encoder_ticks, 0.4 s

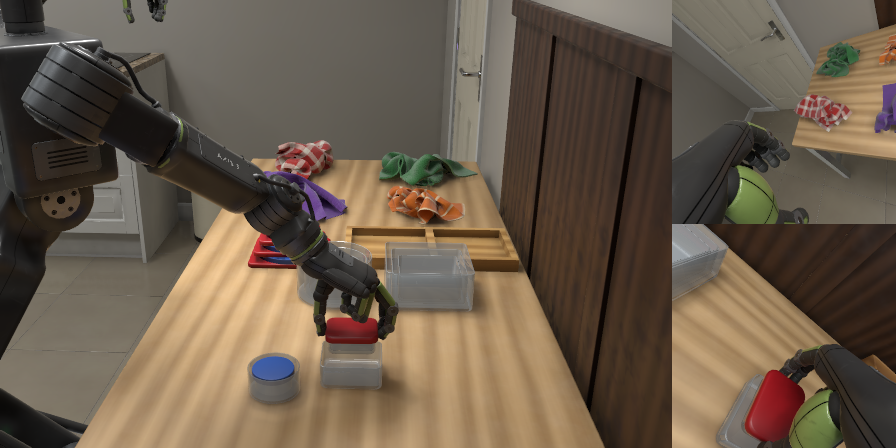R joints 60 118 -98 120 34 -36 82, 249 -578 80, 1 -3 -100, 75 -66 2, 72, tips 15 3 124, 24 90 125, 6 90 125, -10 42 56, -22 42 51. L joints 118 75 -69 107 91 -102 32, 397 370 446, 0 0 -100, -100 0 0, 55, tips 15 -12 124, 21 -82 126, 4 -82 125, -12 -83 122, -27 -84 109. Torso joints 429. Base. Camera -322 -1259 591, 58 73 -37, 78 -62 0
2735,3389,931,3417,2437,1643,2978,72,15,3,124,24,90,125,6,90,125,-10,42,56,-22,42,51,3385,2899,1260,3266,3085,889,2412,55,15,-12,124,21,-82,126,4,-82,125,-12,-83,122,-27,-84,109,429,0,0,2048

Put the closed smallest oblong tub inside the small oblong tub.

2776,3369,869,3404,2386,1643,3010,57,15,15,125,23,85,126,6,85,125,-11,42,56,-21,41,51,3384,2900,1260,3268,3085,890,2412,55,15,-12,124,21,-82,126,4,-81,125,-12,-83,122,-28,-85,109,430,0,0,2048
